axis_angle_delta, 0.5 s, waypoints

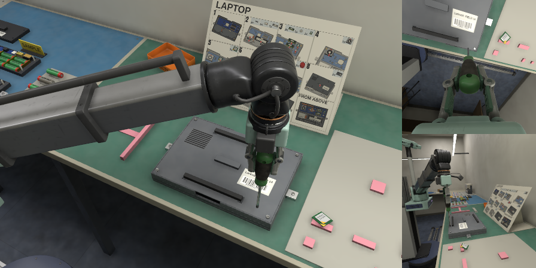R 390 -713 219, 0 0 -100, 27 -96 0, 31. Base. Camera -59 -847 820, 58 35 -74, 46 -88 -6

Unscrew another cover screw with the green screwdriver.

position: -0.3 -2.6 -0.9; rotation: -0.01 0.01 -1.00 41.8; gripper: 2.2
base: 0.0 0.0 0.0
